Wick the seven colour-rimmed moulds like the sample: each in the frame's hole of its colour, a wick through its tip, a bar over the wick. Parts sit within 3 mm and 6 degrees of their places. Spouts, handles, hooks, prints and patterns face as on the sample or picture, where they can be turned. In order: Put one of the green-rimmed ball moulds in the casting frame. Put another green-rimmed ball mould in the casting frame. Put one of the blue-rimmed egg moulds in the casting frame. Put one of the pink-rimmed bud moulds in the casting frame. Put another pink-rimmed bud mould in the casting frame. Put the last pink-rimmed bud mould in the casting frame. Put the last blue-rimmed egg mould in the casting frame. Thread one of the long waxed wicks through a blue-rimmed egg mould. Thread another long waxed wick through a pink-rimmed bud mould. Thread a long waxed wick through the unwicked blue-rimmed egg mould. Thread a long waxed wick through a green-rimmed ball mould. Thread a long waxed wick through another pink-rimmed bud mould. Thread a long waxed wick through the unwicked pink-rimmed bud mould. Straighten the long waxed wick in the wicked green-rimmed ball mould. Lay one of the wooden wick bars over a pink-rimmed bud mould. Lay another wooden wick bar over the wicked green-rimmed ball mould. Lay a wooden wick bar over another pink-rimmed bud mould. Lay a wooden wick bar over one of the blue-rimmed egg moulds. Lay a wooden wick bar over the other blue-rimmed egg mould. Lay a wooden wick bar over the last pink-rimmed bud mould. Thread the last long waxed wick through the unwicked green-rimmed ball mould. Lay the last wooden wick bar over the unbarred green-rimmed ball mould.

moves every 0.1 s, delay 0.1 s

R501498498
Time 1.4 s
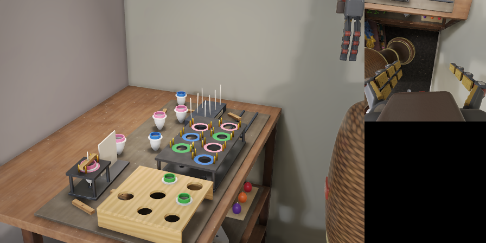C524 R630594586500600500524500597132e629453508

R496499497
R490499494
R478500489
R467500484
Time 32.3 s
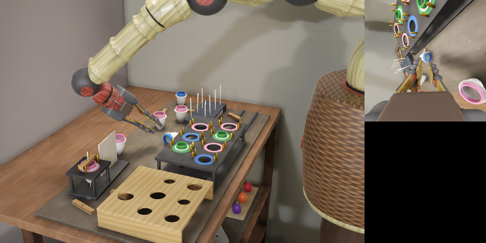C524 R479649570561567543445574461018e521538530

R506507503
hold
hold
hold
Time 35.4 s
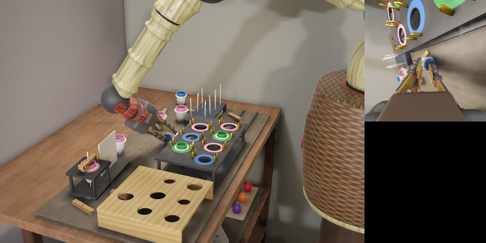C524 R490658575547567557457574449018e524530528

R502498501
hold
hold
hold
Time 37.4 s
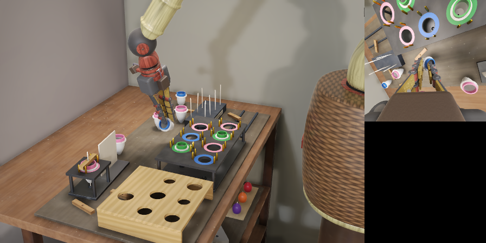C524 R489642574519595524439530426013e541493541

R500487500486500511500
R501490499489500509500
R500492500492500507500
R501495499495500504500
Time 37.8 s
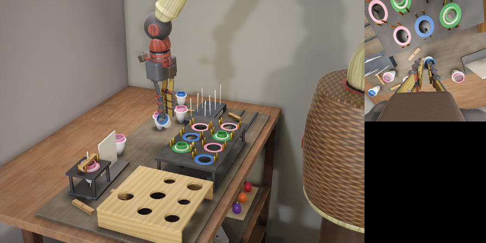C524 R489637574504600505437506423013e549485547

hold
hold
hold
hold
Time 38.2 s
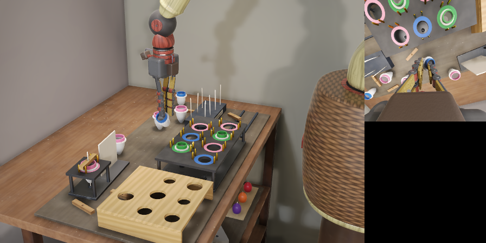C524 R489636574500600500436500423013e550484549

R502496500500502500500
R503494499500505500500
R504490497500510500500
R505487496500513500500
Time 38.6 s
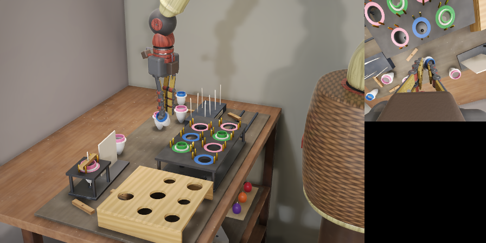C524 R489635573500600500433500426013e551484549

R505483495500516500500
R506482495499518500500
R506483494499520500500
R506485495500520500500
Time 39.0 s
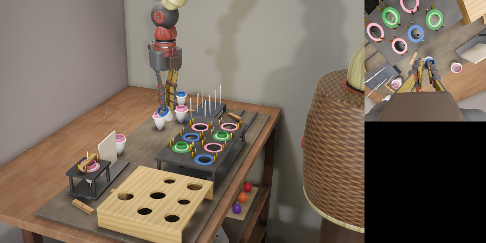C524 R491629571500600500417500444013e554479547

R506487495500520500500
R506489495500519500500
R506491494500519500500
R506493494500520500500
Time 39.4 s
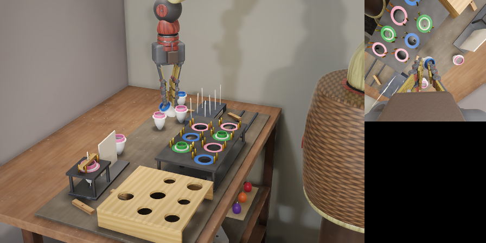C524 R493625569500600500405500469013e557475545

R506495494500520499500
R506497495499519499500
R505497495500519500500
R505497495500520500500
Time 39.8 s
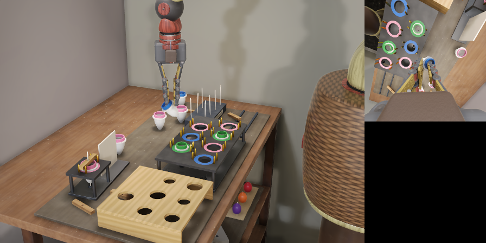C524 R494623566500600500400500496013e558473543

R506497495500520500500
R506498495500519500500
R507499494500519500500
R507499494500520500500
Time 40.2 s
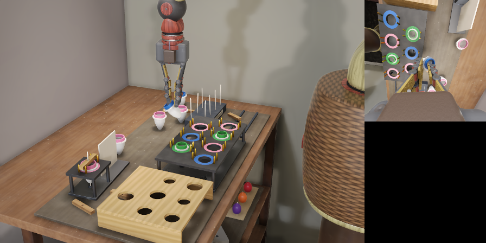C524 R496623564500600500403500524013e559472542

R506498494500520500500
R506498494500519500500
R506498494503518501500
R506498495506518502500
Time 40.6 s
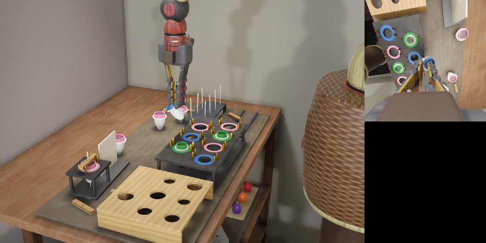C524 R498623561500600500413500550013e560471540

R506498496508518503500
R505498497508518503500
R505499497508518503500
R504499497509518503500
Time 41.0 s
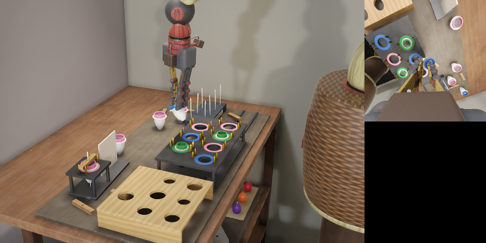C524 R500623559497599511429490569013e562469536

R505498497509518502500
R506498497509518502500
R505497497509518503500
R506498496509518503500
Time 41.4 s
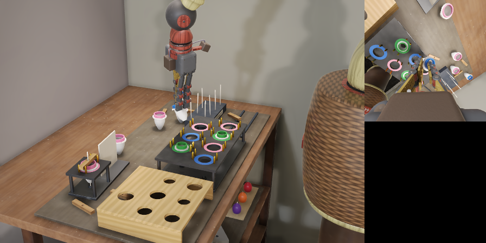C524 R501623558498597524448479583013e562469530

R506498496508518503500
R506499496508518503500
R505499496508518503500
R505499496509518503500
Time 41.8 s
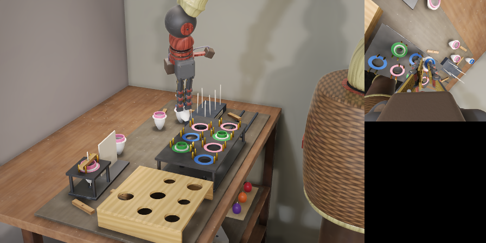C524 R503623556502594535471467590013e562471525

R505499496509518503500
R506499496508517502500
R505499497508517502500
R505500497508518503500
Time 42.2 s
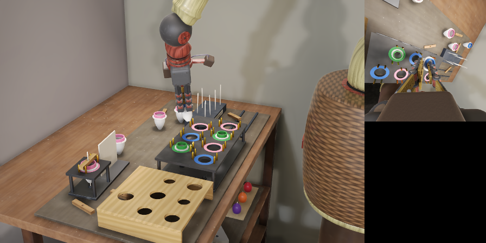C524 R504623554508589545495456589013e560475521

R505501498509518503500
R504500498509517503500
R504501498509518503500
R505503497508517503500
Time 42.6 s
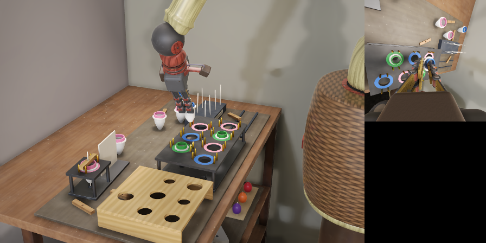C524 R506624553517584552519445582013e556479517

R506513495505511501500
R507523494
R506525496
R503518498
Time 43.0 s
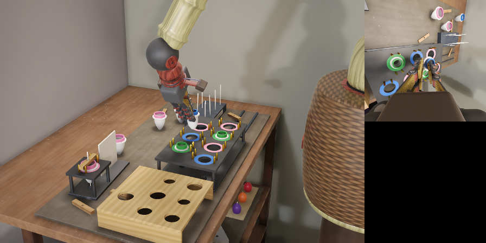C524 R508631551523580555530440575013e551486515

R502508500
R502501501500500501500
hold
R501498500
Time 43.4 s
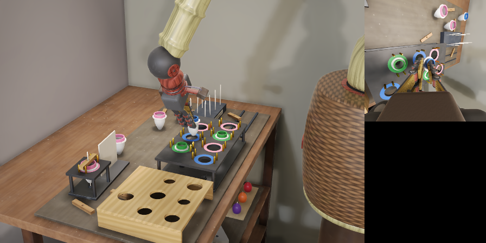C524 R508635551522581555530441575013e549489515

hold
hold
R501499501
R501499501
hold
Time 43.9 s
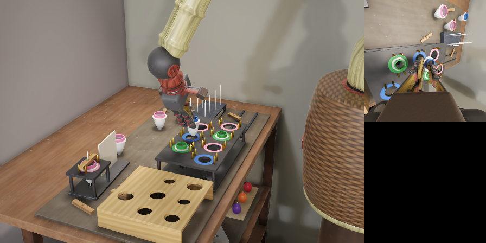C524 R508635551522580555530441575013e549490514

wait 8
R502505501
R502511501499500500500
R502517502498500501500
R500517501496500502500
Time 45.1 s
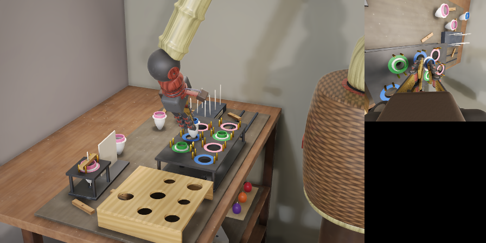C524 R508637551523581555530441575013e548492515

R501513501491500504500
R502505500486500506500
R504500503484500507500
R504501502483500507500
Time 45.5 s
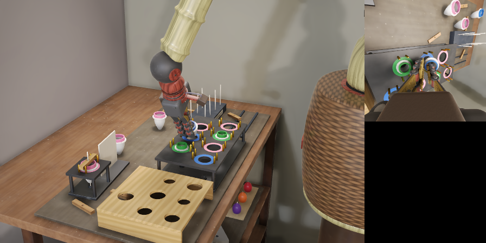C524 R507643550519587545533451581008e549491519

R503504503482500507500
R503507504482500507500
R502504504482500508500
R503503505484500507500
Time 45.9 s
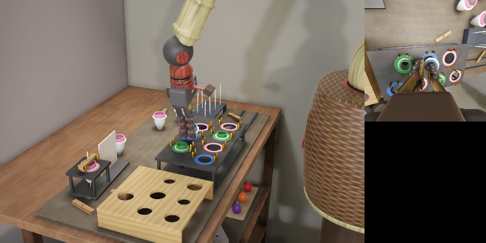C524 R508644551510597522536476590008e553485528

R503501504486500507500
R502501503489500505500
R502503502493500503500
R501506502
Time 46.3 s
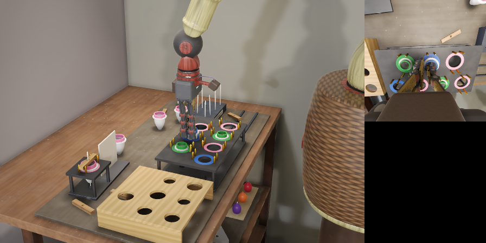C524 R509646553501600503537497593008e555483538

R501504501499501501500
hold
hold
R502499501500500500510
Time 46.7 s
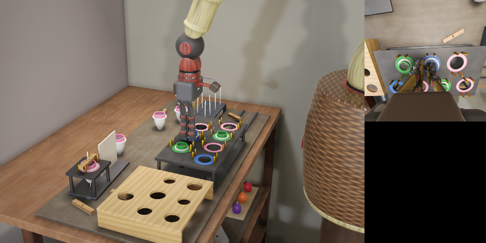C524 R508648553500600500538500592008e555484540

R502499501500500500509
hold
hold
hold
R501499500
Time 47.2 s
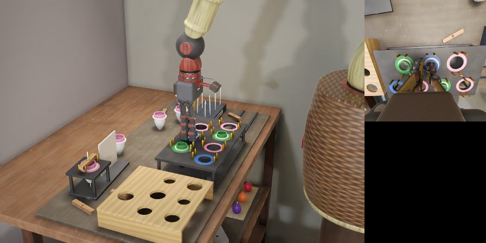C524 R509648554500600500538500592010e555484540

R501499500
R501494500
R501488500
R501481500
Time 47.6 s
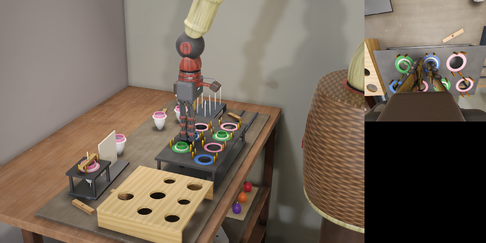C524 R509647554500600500538500592017e555484539

R502477500
R501479500
R502485500
R501492501
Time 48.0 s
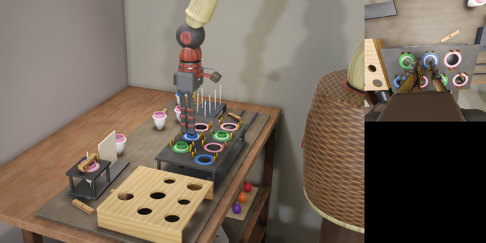C524 R509639553500600500538500592017e559478538

hold
hold
hold
R498498507
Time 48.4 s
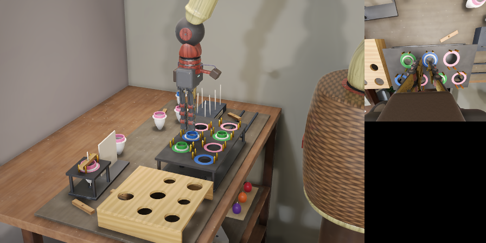C524 R508638553500600500538500592017e560477538

R494497515
R486497527
R481498537
R475498546
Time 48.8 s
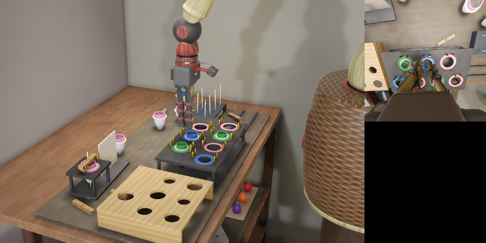C524 R506637559500600500538500592017e559479541

R474499550
R472499552
R473501552
R473501552
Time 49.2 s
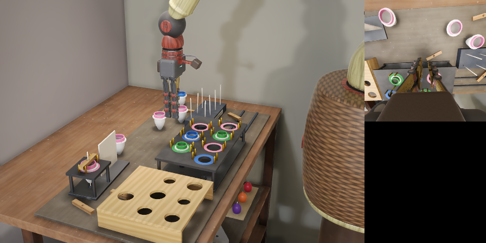C524 R494638578501600500538500592017e554486551

R473502551
R475504546
R479507538500499501500
R487509525
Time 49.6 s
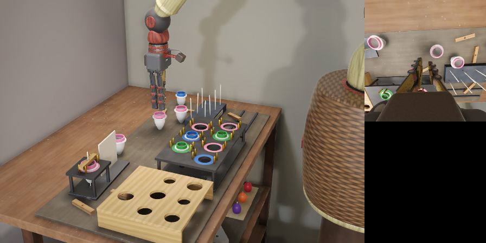C524 R482639599501600500538500592017e549497562

R494509513501500501500
R499505504
R500501500
hold
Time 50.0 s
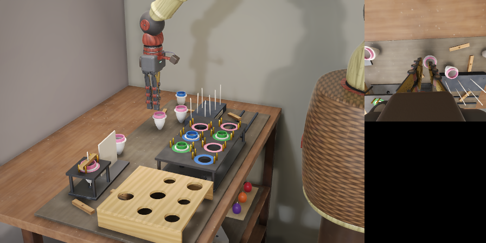C524 R478644606500600499538500593017e547503566

hold
hold
hold
R501498499
hold
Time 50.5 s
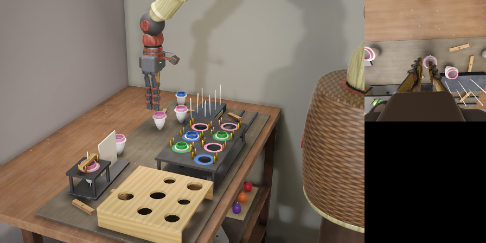C524 R478644606500600500538500593017e547504566

hold
R501498499
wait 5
R503502499
R505507498
R507514498
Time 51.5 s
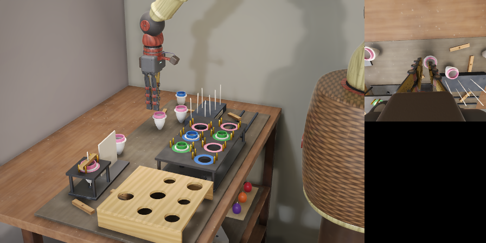C524 R478644606500600500538500593017e547504566

R505517499
R504516499
R502511499
R501505499
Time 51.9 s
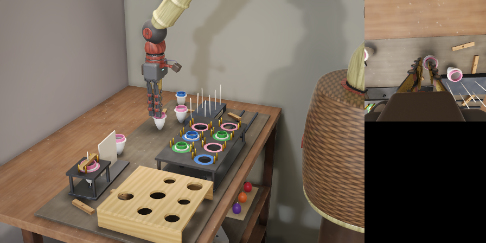C524 R480651605500600500538500593017e546507567

hold
hold
hold
R502498499500500500483
hold
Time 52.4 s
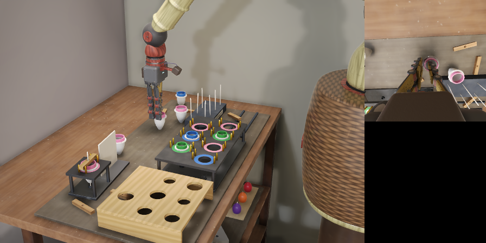C524 R480652605500600500538500593017e546508567

R501498500
hold
hold
hold
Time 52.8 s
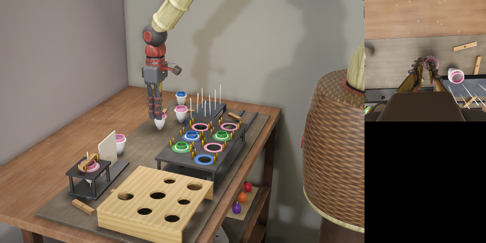C524 R480652605500600500538500593013e546508567

hold
hold
hold
hold
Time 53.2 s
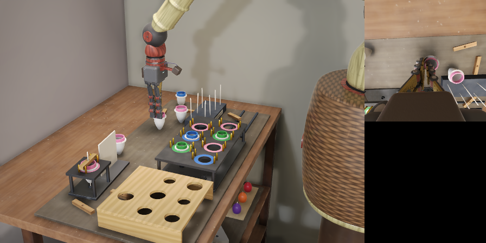C524 R480652605500600500538500593003e546508567

R501497499
R502492499
R503485497
R508476493
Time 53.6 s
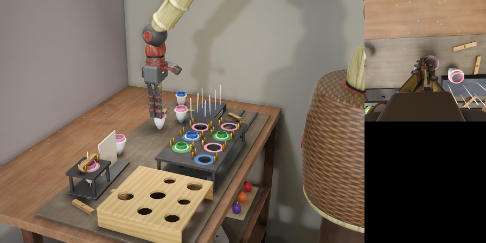C524 R480652605500600500538500593003e546508567

R514470487
R522467479
R528466473
R532467470
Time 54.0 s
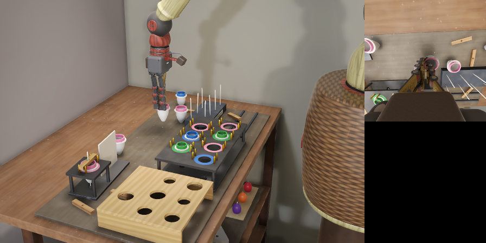C524 R485641601499600500538500593003e551496563

R532468469
R534473467
R535478466
R537486465
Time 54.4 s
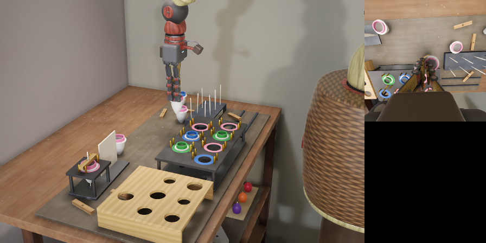C524 R498629588499600501538500593003e561480554

R537493465
R532505470
R523513478
R513517489
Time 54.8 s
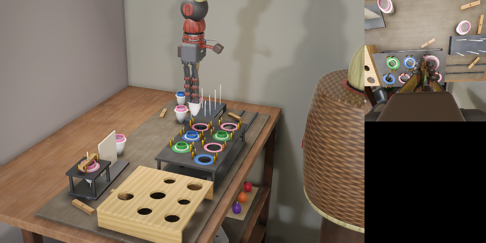C524 R512626575499600501538500593003e568471547

R506514496
R502507499
R502501500
hold
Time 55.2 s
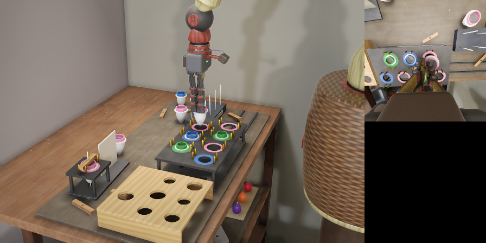C524 R515632572500600500538500593003e567474547

hold
hold
hold
R500499501
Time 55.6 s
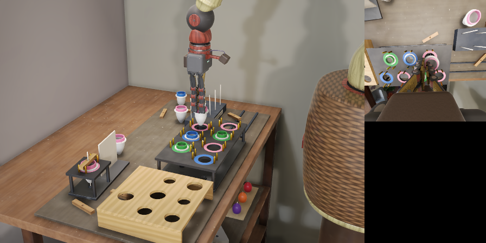C524 R516632571500600500538500593003e567474547

hold
hold
hold
hold
hold
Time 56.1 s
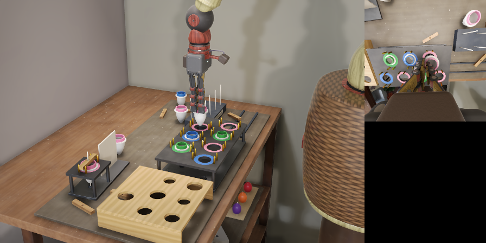C524 R516632572500600500538500593003e567474547

hold
R501504500
R502510500
R503517500
R502520501
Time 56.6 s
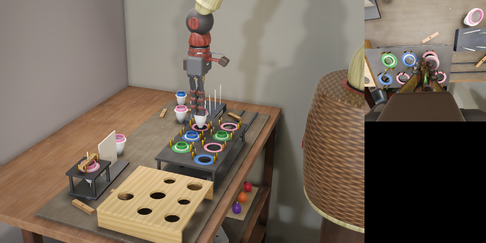C524 R516635572500600500538500593003e566475548

R502520500
R502518500
R502515500
R502511500
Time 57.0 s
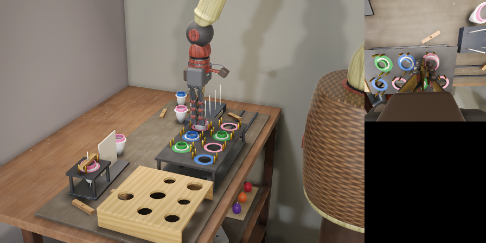C524 R516644572500600500538500593003e562481550

R501505500
hold
R501499500
hold
hold
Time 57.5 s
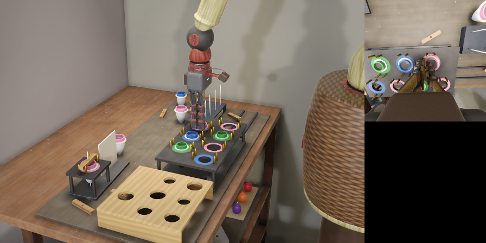C524 R516646572500600500538500593003e560483551

hold
R501499500500500500510
R501499500500500500509
hold
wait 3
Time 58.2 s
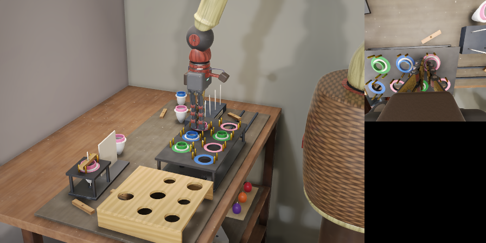C524 R516647572500600500538500593010e560484551

hold
hold
R501495501
R501489501
R499480506
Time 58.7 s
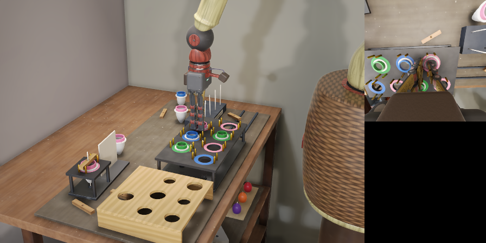C524 R516646572500600500538500593015e560483551

R497473513
R492474525
R487481538
R484489548
